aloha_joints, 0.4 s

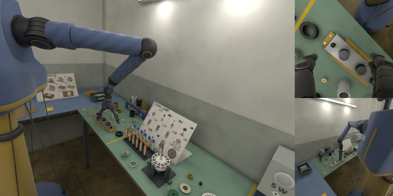R joints 57 93 -106 128 -47 -27 41, 301 -549 73, 0 0 -100, 28 96 0, 152, tips 0 -91 177, 15 89 179, -15 89 178. Torso joints 889. Base. Camera -833 -720 730, 93 -12 -36, -9 -99 10
[1.001, 1.615, -1.854, 2.234, -0.826, -0.470, 0.713, 1.00, 0.000, -0.091, 0.177, 0.015, 0.089, 0.179, -0.015, 0.089, 0.178, 0.889, 0.000, 0.000, 0.000]

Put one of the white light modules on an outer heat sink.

[1.021, 1.538, -1.813, 2.242, -0.911, -0.480, 0.759, 0.81, 0.000, -0.074, 0.176, 0.015, 0.070, 0.178, -0.015, 0.069, 0.178, 0.889, 0.000, 0.000, 0.000]
